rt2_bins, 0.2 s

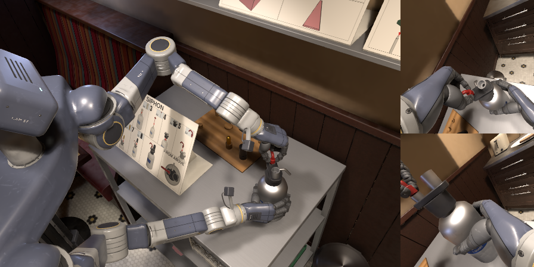R 550 203 973, 51 81 -30, 85 -53 1, 90, tips 16 -10 123, 22 95 125, 5 95 126, -11 95 122, -27 90 109. L 548 227 1122, 1 1 -100, -100 0 -1, 4, tips 15 -32 124, 16 -57 125, 6 -45 63, -10 -43 56, -22 -42 51. Base. Camera 401 -404 1902, -7 70 -71, 99 -2 -11

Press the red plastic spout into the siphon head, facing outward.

0 128 128 128 128 128 128 56 128 128 128 128 128 128 128 128 128 128 128 128 128 128 128 128 128 124 128 128 128 255 128 128 128 128 128 128 128 128 128 128 128 128 128 128 128 128 128 128
